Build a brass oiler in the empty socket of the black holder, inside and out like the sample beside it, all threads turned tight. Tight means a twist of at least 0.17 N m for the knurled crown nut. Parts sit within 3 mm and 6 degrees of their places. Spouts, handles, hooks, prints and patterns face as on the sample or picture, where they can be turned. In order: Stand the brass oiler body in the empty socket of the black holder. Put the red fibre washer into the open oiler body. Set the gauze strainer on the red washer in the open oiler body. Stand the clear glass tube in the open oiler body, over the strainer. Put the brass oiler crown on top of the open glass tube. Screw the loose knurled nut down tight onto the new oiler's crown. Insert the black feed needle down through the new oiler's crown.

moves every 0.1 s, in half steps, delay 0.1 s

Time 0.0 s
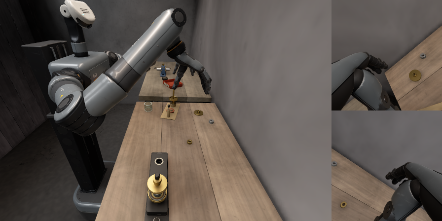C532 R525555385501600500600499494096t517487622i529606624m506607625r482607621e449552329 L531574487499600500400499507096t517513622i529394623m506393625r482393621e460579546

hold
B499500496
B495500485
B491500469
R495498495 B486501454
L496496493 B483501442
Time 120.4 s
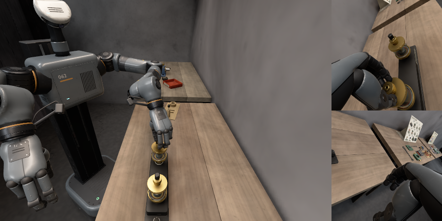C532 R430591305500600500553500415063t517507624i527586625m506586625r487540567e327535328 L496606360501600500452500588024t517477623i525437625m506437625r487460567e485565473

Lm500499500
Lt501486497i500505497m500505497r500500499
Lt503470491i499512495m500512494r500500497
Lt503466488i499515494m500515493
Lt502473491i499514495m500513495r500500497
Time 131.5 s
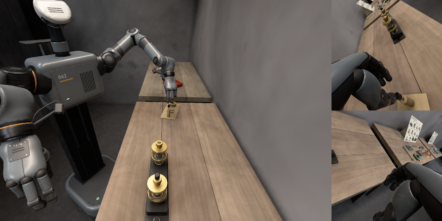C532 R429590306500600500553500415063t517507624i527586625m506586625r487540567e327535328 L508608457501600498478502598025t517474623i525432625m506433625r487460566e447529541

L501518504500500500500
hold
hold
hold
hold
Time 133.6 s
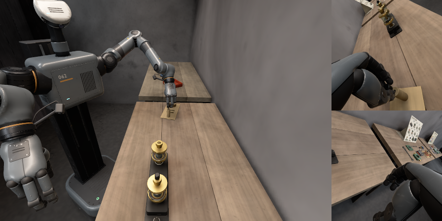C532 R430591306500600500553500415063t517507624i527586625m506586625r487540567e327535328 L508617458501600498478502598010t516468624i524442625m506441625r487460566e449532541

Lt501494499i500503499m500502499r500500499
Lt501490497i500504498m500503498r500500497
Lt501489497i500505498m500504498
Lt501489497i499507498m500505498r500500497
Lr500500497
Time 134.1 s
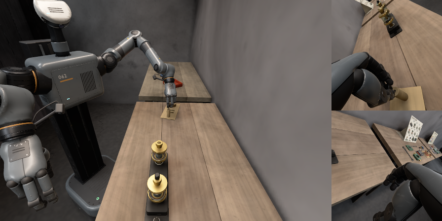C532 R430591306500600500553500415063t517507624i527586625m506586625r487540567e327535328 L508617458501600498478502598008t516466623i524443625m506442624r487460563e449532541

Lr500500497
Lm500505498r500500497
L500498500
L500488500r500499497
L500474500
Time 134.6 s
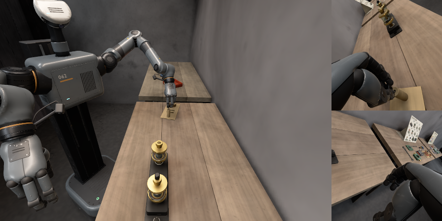C532 R430591306500600500553500415063t517507624i527586625m506586625r487540567e327535328 L508617458501600498478502598007t516466623i524443625m506442624r487460560e449531541

L500462500
L500454500r500499499
L500450500
L500448498
L498442492
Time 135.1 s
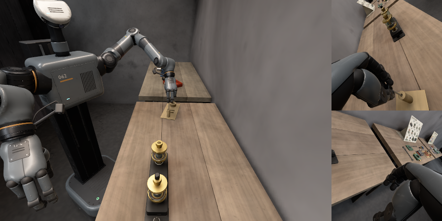C532 R430591306500600500553500415063t517507624i527586625m506586625r487540567e327535328 L508604458501600498478502598007t516466623i524443625m506442624r487458557e445527541

L497438480
L493442450500496500500
L490452420500490500500
L488464402500488500500
L489470398500488500500
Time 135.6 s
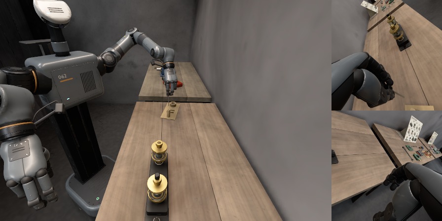C532 R429590306500600500553500415063t517507624i527586625m506586625r487540567e327535328 L506591445501600499474501596007t516466623i524443625m506442624r487458557e451532540

L488472396498488500500
L488472396498488500500
L486470394498488498500
L486472394498488498500e574550413
L486472394500488500500
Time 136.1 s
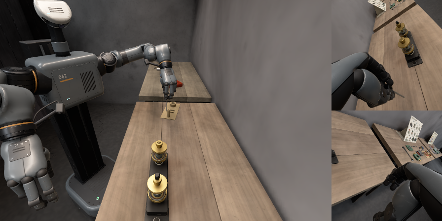C532 R430590306500600500553500415063t517507624i527586625m506586625r487540567e327535328 L503583416501600499463501593007t516466623i524443625m506442624r487458557e474553523

L486472394500488500500
L487472396498488498500
L487472396498490498500
L485472397498490500500
L485472397498488500500
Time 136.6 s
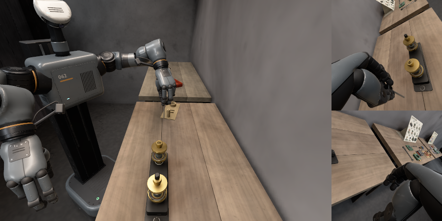C532 R430591306500600500553500415063t517507624i527586625m506586625r487540567e327535328 L499575385501600499453501588007t516466623i524443625m506442624r487458557e486556493

L487474396500486498500
L487484400500488498500
L490516422498492500500
L495546450e496514464
L499550478e500518490
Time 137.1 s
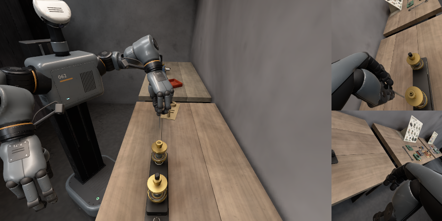C532 R429591305500600500553500415063t517507624i527586625m506586625r487540567e327535328 L495574362501600500445501583007t516466623i524443625m506442624r487458557e485555470

L502536498e501514504
R500498502 L501518504
L500506502
hold
hold
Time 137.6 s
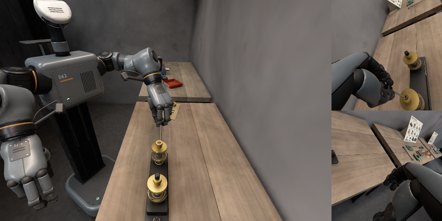C532 R430590305500600500553500415063t517507624i527586625m506586625r487540567e327535328 L495581361501600499445502584007t516466623i524443625m506442624r487458557e485557470

R500500500 L500502498
L500506498
L500508498502500500500
L499508496t502489497m500504499r500499499
hold
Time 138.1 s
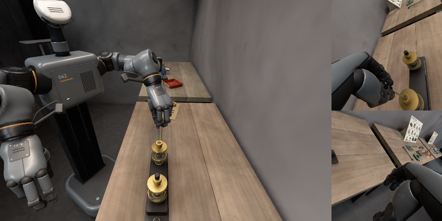C532 R430590305500600500553500415063t517507624i527586625m506586625r487540567e327535328 L495582360501600500445501584007t516466623i524443625m506442624r487458557e485557469

hold
hold
L502498502
L504498501
hold
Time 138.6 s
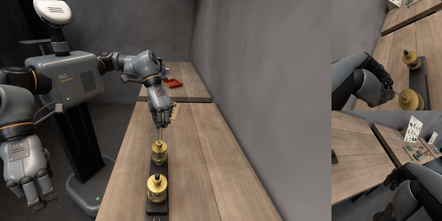C532 R430590305500600500553500415063t517507624i527586625m506586625r487540567e327535328 L496582360501600500445501584007t517466623i524443625m506442625r486457556e485557469

hold
hold
L498500500500500498500
L498500500499500496500
L498500500501500496500
L498500500501500496500
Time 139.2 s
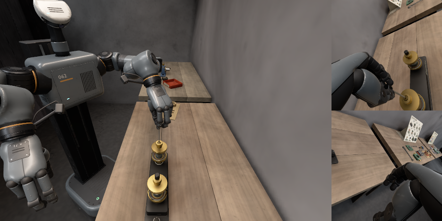C532 R430590305500600500553500415063t517507624i527586625m506586625r487540567e327535328 L496582360503600500445502584007t517466623i524443625m506442625r486457556e485557469

hold
hold
hold
L498502500
L498504500
L500506500
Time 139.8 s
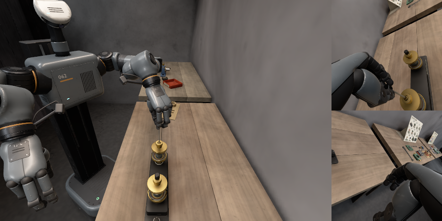C532 R430590305500600500553500415063t517507624i527586625m506586625r487540567e327535328 L495583360505600500445503584007t517466623i524443625m506442625r486457556e485557469

L500508500
L500508500
hold
hold
hold
L498512500
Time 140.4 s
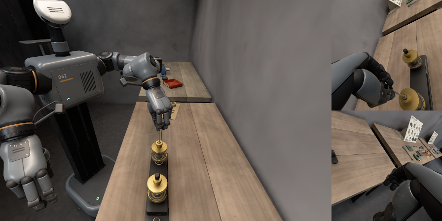C532 R430590305500600500553500415063t517507624i527586625m506586625r487540567e327535328 L495584360505600500445503584007t517466623i524443625m506442625r486457556e485558470

L500526500
L502544500
L502556502
L500560502
L500552500
